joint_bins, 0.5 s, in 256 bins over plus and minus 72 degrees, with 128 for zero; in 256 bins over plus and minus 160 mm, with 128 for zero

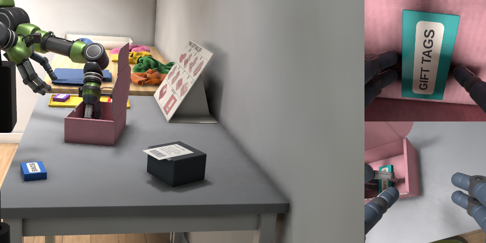R joints 13 -12 121 61 -82 74, 510 -173 987, 62 20 -76, 0 -97 -26, 60, tips 0 -39 146, 12 37 146, -12 38 147. L joints -14 23 59 39 -74 96, 590 29 801, 2 1 -100, 2 -100 -1, 63, tips 0 41 145, 12 -39 146, -12 -39 146. Torso joints 696. Base. Camera 953 -1481 1284, -4 96 -28, 100 6 7

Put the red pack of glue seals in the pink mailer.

128 128 128 128 128 128 121 128 128 128 128 128 128 128 128 128 128 123 156 125 110 143 204 128 143 128 128 113 128 128 113 128 128 128 128 128
